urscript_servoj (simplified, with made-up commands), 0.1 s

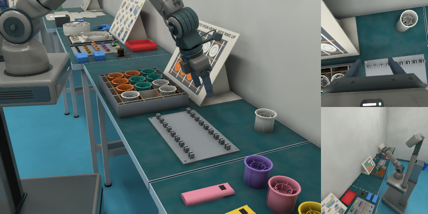R joints 3 48 -31 91 56 42 -76, 652 -205 865, 33 8 -94, 23 -97 0, 80. Torso joints 493. Base. Camera 423 -1113 1236, 9 90 -43, 99 -10 -1
servoj([0.0445, 0.8320, -0.5418, 1.5890, 0.9714, 0.7359, -1.3333])
rq_move(69)
set_torso([0.493])
set_base([0.000, 0.000, 0.0000])

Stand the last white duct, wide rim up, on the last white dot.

servoj([0.0544, 0.9065, -0.5711, 1.4687, 1.0562, 0.7132, -1.2082])
set_base([0.000, 0.000, -0.0003])
